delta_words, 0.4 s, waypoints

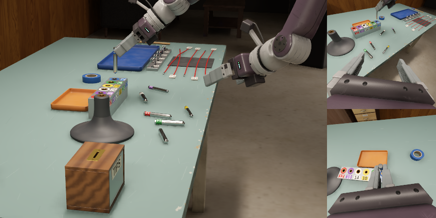R -125 331 1558, -75 66 -4, -6 0 100, 11. L 158 334 1264, -54 50 67, 81 9 58, 94. Camera 1296, 1 31 95, 100 -2 0

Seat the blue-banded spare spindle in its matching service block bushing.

R left 3 down 15 near 2 close 11 L right 0
